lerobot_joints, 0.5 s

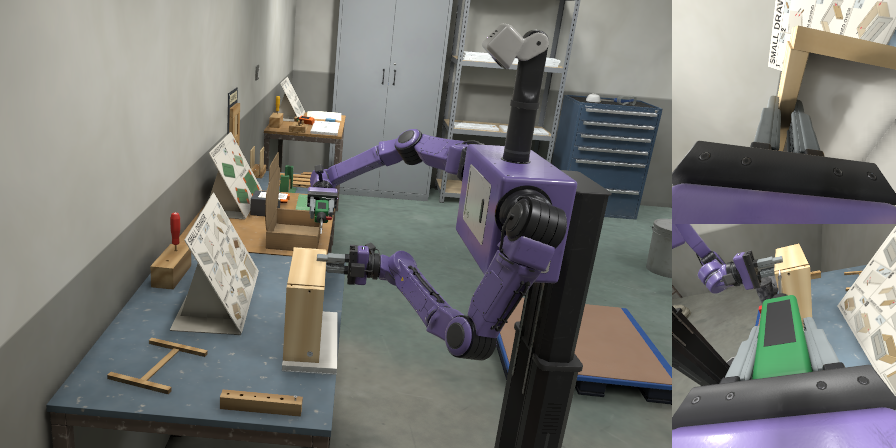R joints 93 65 47 54 146 121 -166, 486 -421 238, 3 97 -23, 100 -3 0, 46. L joints 17 3 111 96 -93 80 -33, 493 -93 213, 100 -5 1, 1 0 -100, 14. Torso joints 826. Base. Camera 564 1488 878, -6 -94 -33, -100 4 7
{"right_j1.pos": 93.1, "right_j2.pos": 65.4, "right_j3.pos": 46.6, "right_j4.pos": 54.4, "right_j5.pos": 145.6, "right_j6.pos": 120.6, "right_j7.pos": -165.7, "right_grip.pos": 49, "left_j1.pos": 16.8, "left_j2.pos": 2.6, "left_j3.pos": 111.3, "left_j4.pos": 95.8, "left_j5.pos": -92.7, "left_j6.pos": 80.0, "left_j7.pos": -32.8, "left_grip.pos": 15, "t1.pos": 825.9, "forward.pos": 0.0, "left.pos": 0.0, "turn_left.pos": 0.0}

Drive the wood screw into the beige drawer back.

{"right_j1.pos": 93.2, "right_j2.pos": 65.4, "right_j3.pos": 46.6, "right_j4.pos": 54.4, "right_j5.pos": 145.6, "right_j6.pos": 120.7, "right_j7.pos": -165.7, "right_grip.pos": 38, "left_j1.pos": 17.1, "left_j2.pos": 2.3, "left_j3.pos": 111.3, "left_j4.pos": 94.8, "left_j5.pos": -92.8, "left_j6.pos": 80.1, "left_j7.pos": -32.1, "left_grip.pos": 0, "t1.pos": 826.0, "forward.pos": 0.0, "left.pos": 0.0, "turn_left.pos": 0.0}
